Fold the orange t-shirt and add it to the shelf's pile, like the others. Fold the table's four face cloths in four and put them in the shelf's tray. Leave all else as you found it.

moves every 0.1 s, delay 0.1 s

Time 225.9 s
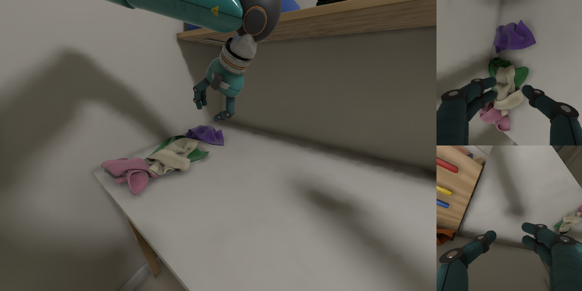C529 R594498265481590538402482493040t500471645i512528647m488528647e619474175 L492530355461577551573560467040t500529646i512472646m488472646e443467324 E534529

R496511501507487500500 L494518507499497506500
R495510501507487500500 L495517507500497506500
R495510502507487500500 L495517507500497506500
R495510503507487501500 L495517507499497506500
R495511503507486501500 L496516507499497506500
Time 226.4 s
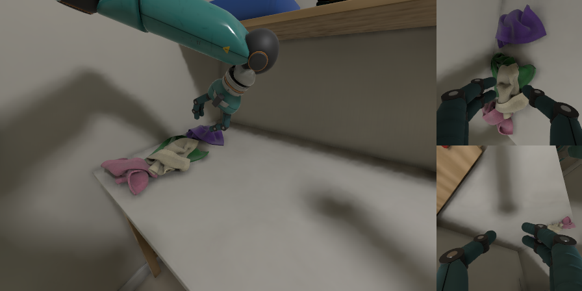C529 R591503266470585544407484467040t500471645i512528647m488528647e618481171 L488540359450572548567567470040t500529646i512472647m488472646e449473323 E534529

R495510502507486500500 L496515507499497506500
R494510502506487500500e499509498 L496516507499497506500
R494510503506487500500 L496515507499497506500
R494511504507487500500 L496515507499498506500
R494510504507487501500 L497514507500498505500
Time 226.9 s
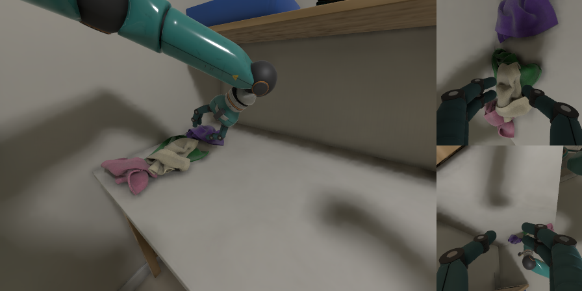C529 R588508268458579545419489443040t500471645i512528647m488528647e617487171 L486548362439567542561574472040t500529646i512472646m488472646e456480321 E534529

R493510503507487501500 L498514507500497506500
R494509503506487500500 L498513507499497506500
R494509503506487500500 L498512506499497505500
R494508503506489500500 L498511506500498505500
R495507502505491500500 L498509504500499504500
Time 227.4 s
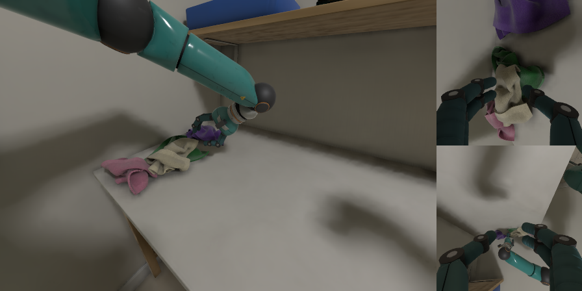C529 R584513269446573543435497424040t500471645i512528647m488528647e615494173 L484555366430560538554580474040t500529646i512472647m488472646e465487318 E534529

R497504502503494500500 L499506502500499503500
R498502501501497500500
L500501501
L500500501500500500500
L500500500
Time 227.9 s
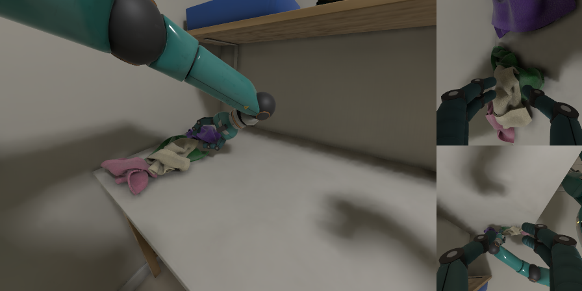C529 R583515270443571541441500419040t500471645i512528647m488528647e615496174 L483557367427557537551582474040t500529646i512472646m488472646e467489316 E534529

hold
L499503501
L497506502
L495510502
L494511504
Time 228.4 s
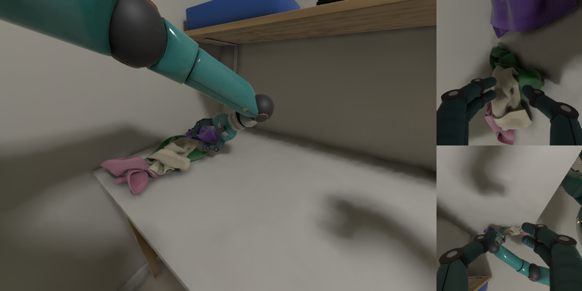C529 R583515270443571541441500419040t500471645i512528647m488528647e615496174 L482560368427557537551582474040t500529646i512472646m488472646e467491316 E534529

L492511504
L491509505
L489507506
L489504506
L488503506
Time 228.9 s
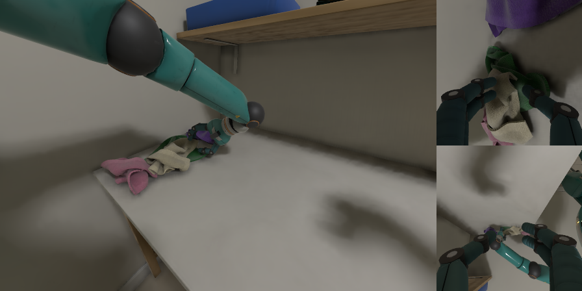C529 R583515270443571541441500419040t500471645i512528647m488528647e615496174 L477564370427557537551582474040t500529646i512472647m488472646e465493316 E534529

L488502507
L487501507
L488501506
L490501505
L493500504
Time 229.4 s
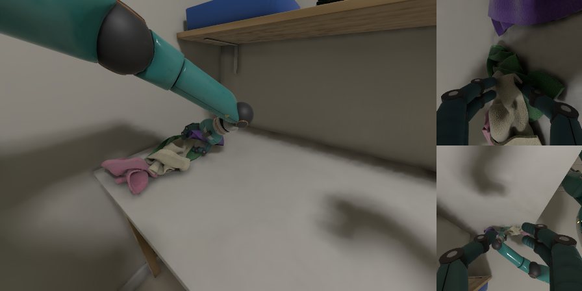C529 R583515270443571541441500419040t500471645i512528647m488528647e615496174 L471565374427557537551582474040t500529646i512472646m488472646e460493318 E534529

L496499503
L499500501
L500500500
hold
hold
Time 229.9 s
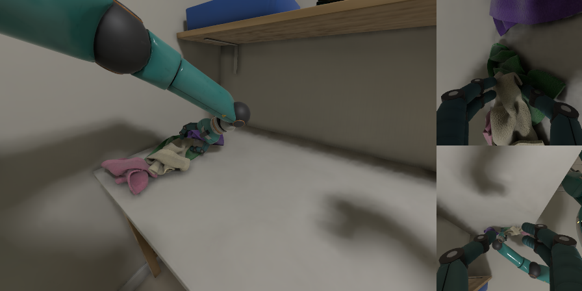C529 R583515270443571541441500419040t500471645i512528647m488528647e615496174 L470565374427557537551582474040t500529646i512472646m488472646e459492318 E534529

hold
Lt500495500i500504500m500504500
Li500505500
Lt500495500m500504500
Lt500494500i500505500m500504500
Lt500494500i500505500m500504500
Lt500494500i500505500m500504500
Lt500494500i500505500m500504500
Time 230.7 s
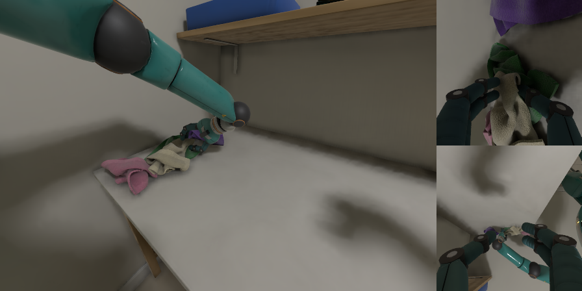C529 R583515270443571541441500419040t500471645i512528647m488528647e615496174 L470565374427557537551582474025t500521646i512479646m488478646e459492318 E534529

Lt500494500i500505500m500504500
Lt500494500i500505500m500504500
Lt500494499i500505500m500504500
Lt500494499i500505500m500504500
Lt500495500i500505500m500504500
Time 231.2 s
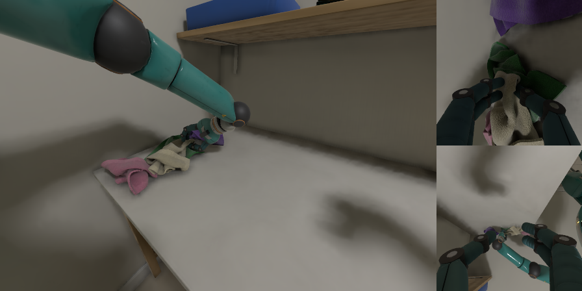C529 R583515270443571541441500419040t500471645i512528647m488528647e615496174 L470565374427557537551582474010t500512645i512486647m488483646e459492318 E534529

Lt500496500i500505500m500504500
Lt500496500i500505500m500504500
Lt500495500i500505500m500504500
Lt500495500i500506500m500505500
Lt500494499i500506499m500505500
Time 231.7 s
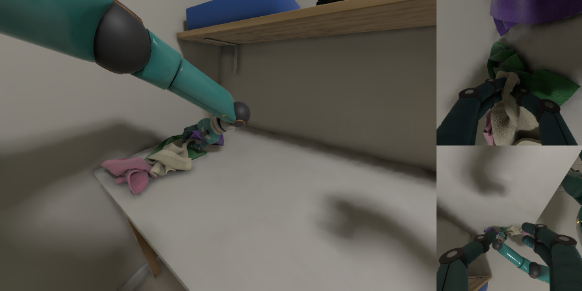C529 R583515270443571541441500419040t500471645i512528647m488528647e615496174 L470565374427557537551582474001t500508647i512492648m488488647e459492318 E534529

Lt500498499i500508499m500506500
Li500508498m500507499
Li500504499m500508499
Li500502498m500508498
Lm500508498
Lt500495498i500505498m500504498
Lt500483492i500514494m500513494
Lt500471483i500523488m500522488
Lt500464475i500529483m500529483
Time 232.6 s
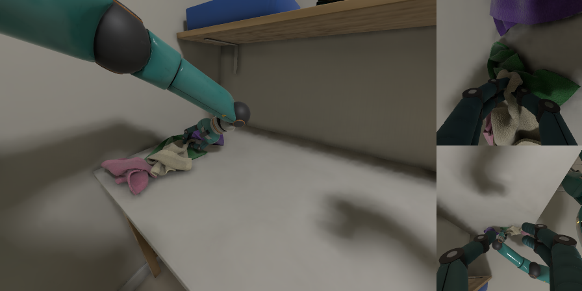C529 R583515270443571541441500419040t500471645i512528647m488528647e615496174 L470565374427557537551582474000t500508646i512496647m488493647e459492318 E534529

hold
hold
Li500527484
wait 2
L499494498500500498500
L498486496501500496500
L498479495502499494500
L498476493502499492500
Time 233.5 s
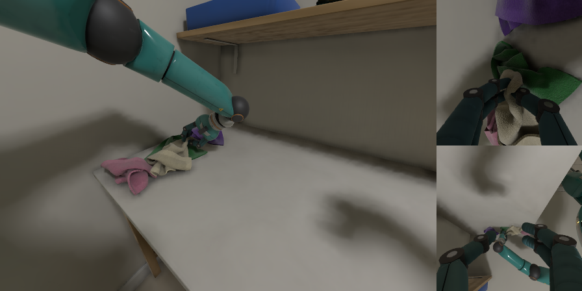C529 R582515270443571541441500419040t500471645i512528647m488528647e615496174 L469560373430561538556579476000t500508646i512496647m488493647e453487321 E534529

L498471492502499491500
L498470490502499490500
L499470491503499490500
L499471492503499490500
L501472492503498490500
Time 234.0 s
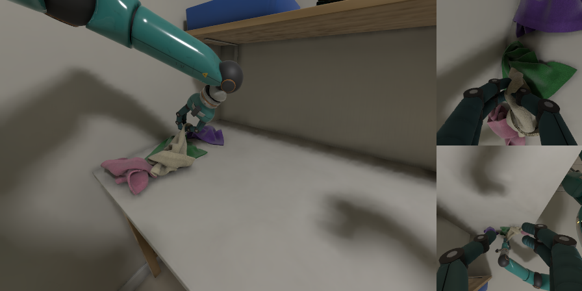C529 R583515270443571541441500419040t500471645i512528647m488528647e615496174 L469544368442571541570569480000t500508646i512496647m488493647e438473324 E534529

L502473492502498490500
L504474493502497490500
L504475494502494489500
L505475494502493489500
L506475493502494489500
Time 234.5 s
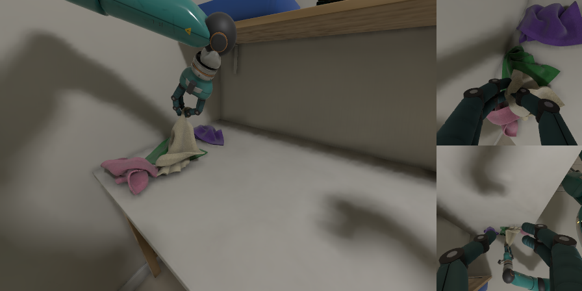C529 R583515270443571541441500419040t500471645i512528647m488528647e615496174 L471530364454579540584554490000t500508646i512496647m488493647e428464323 E534529

L507476492502494489500
L508476492502493489500
L509476492502493489500
L510478491501494489500
L510479491501494489500
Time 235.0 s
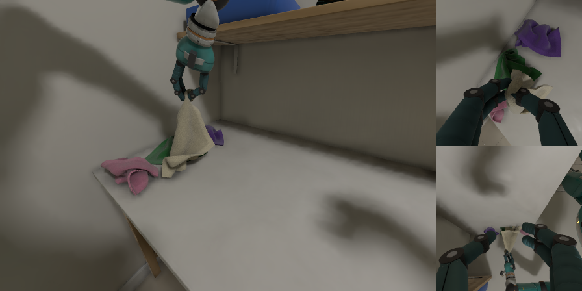C529 R583515270443571541441500419040t500471645i512528647m488528647e615496174 L476517360467586539594535502000t500508646i512497647m488493647e423458321 E534529

L511479491502494489500
L512480491502493489500
L512481490502493489500
L512483490502493489500
L513484490502494489500
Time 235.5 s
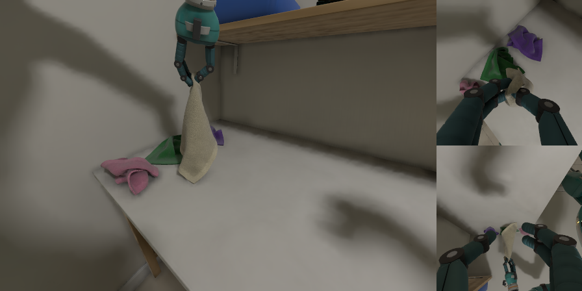C529 R583515270443571541441500419040t500471645i512528647m488528647e615496174 L483506354481590539598514515000t500508646i512497646m488493647e420454320 E534529

L514485490501493489500e499492498
L514486490500492490500
L515487489499491491500
L517488488498491491500
L518488489498490492500
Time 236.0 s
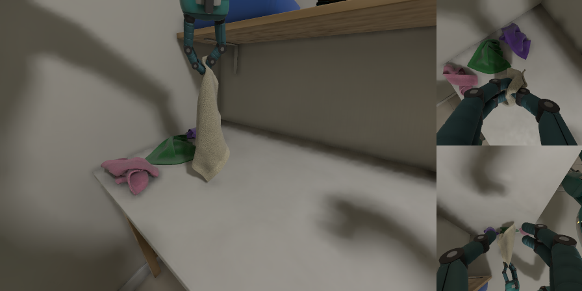C529 R583515270443571541441500419040t500471645i512528647m488528647e615496174 L491499348492592538595496530000t500508646i512497646m488493647e422451320 E534529

L519488488497490492500
L520488486497490492500
L521488486498490492500
L522489485498490492500
L522490484498491491500
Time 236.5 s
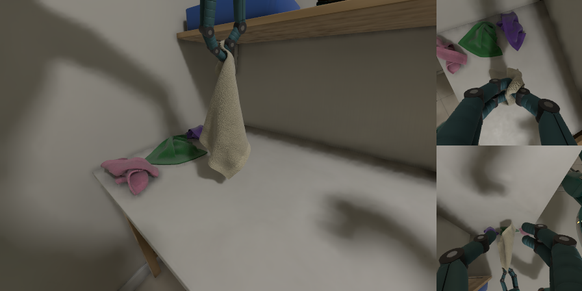C529 R583515270443571541441500419040t500471645i512528647m488528647e615496174 L503492341500595533586484548000t500508646i512497646m488493647e429450321 E534529

L523490484498491491500
L524491484497490492500
L525492483497490492500
L526492482498490492500
L526493482498490492500
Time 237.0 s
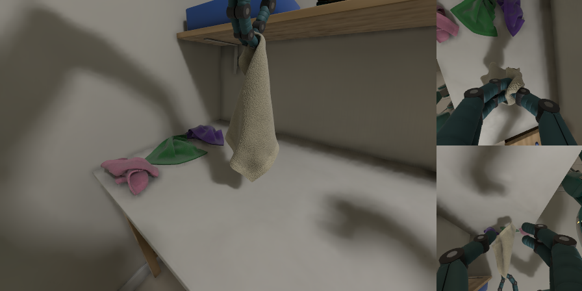C529 R583515270443571541441500419040t500471645i512528647m488528647e615496174 L517487332509595530573473563000t500508646i512497646m488493647e439449321 E534529

L526494482498491492500
L526495482498491492500e518496498
L525496483498492492500e517496498
L519498486498493494500
L514499490499495496500
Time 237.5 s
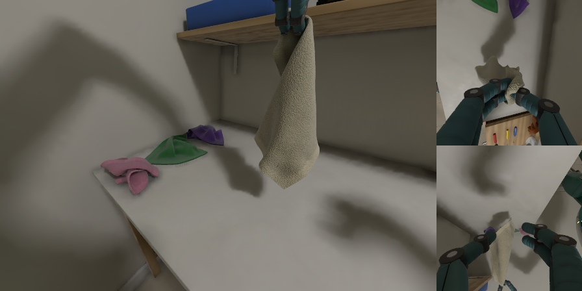C529 R583515270443571541441500419040t500471645i512528647m488528647e615496174 L530485323518594528557467575000t500507646i512497646m488493647e448448321 E534529

L508498495
L502500499500499499500
hold
hold
hold
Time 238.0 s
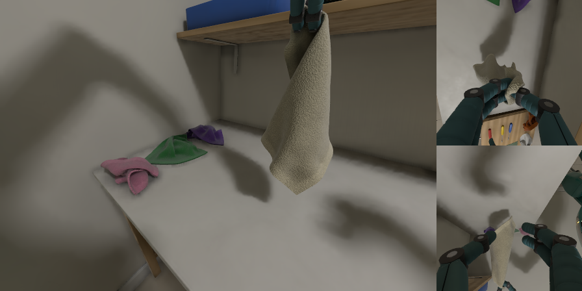C529 R583515270443571541441500419040t500471645i512528647m488528647e615496174 L532485321519594529555466576000t500507646i512497646m488493647e450447320 E534529

hold
hold
hold
E488496
E461486
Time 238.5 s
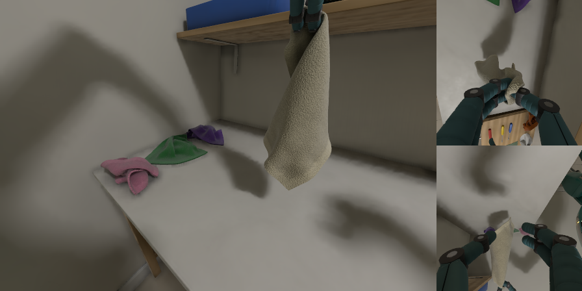C529 R583515270443571541441500419040t500471645i512528647m488528647e615496174 L532485321519594529555466576000t500507646i512497646m488493647e450447320 E534528

E429474
E406466
E400464
E414469
E445480
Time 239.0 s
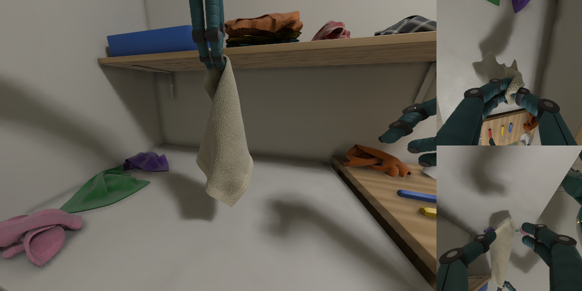C521 R563514294432571520472500404040t500471645i512528647m488528647e626495215 L499484325508594533526466590000t500507646i512497646m488493647e422446297 E508519

hold
hold
hold
hold
hold
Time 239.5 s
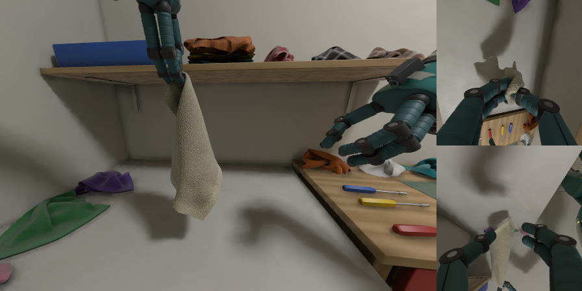C517 R549516310430571506491500400040t500471645i512528647m488528647e626497244 L479486328502594534508466594000t500507646i512497646m488493647e409448285 E503517

hold
hold
hold
hold
hold
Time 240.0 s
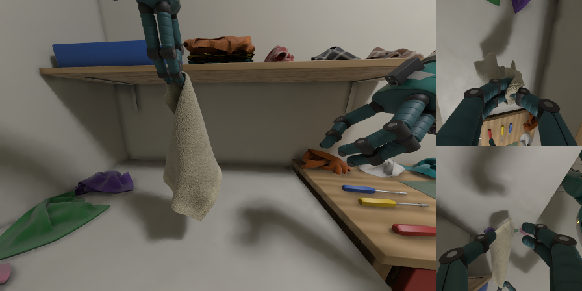C517 R549516310430571506491500400040t500471645i512528647m488528647e626497244 L479486328502594534508466594000t500507646i512497646m488493647e409448285 E503517

hold
hold
hold
hold
hold
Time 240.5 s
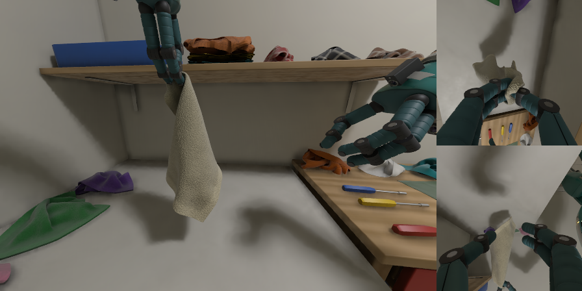C517 R549516310430571506491500400040t500471645i512528647m488528647e626497244 L479486328502594534508466594000t500507646i512497646m488493647e409448285 E503517

hold
hold
hold
hold
hold
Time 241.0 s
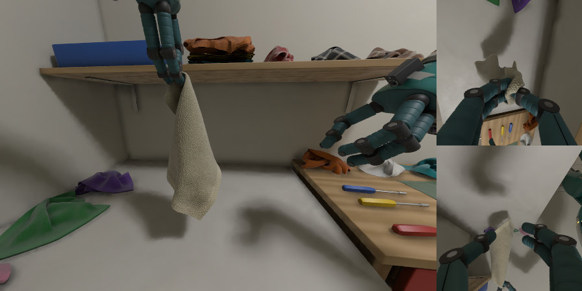C517 R549516310430571506491500400040t500471645i512528647m488528647e626497244 L479486328502594534508466594000t500507646i512497646m488493647e409448285 E503517

hold
hold
hold
hold
hold
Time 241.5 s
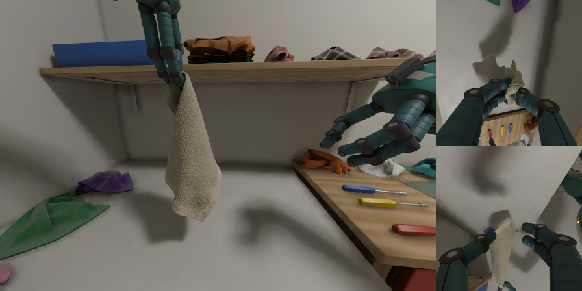C517 R549516310430571506491500400040t500471645i512528647m488528647e626497244 L479486328502594534508466594000t500507646i512497646m488493647e409448285 E503517

hold
hold
hold
hold
hold
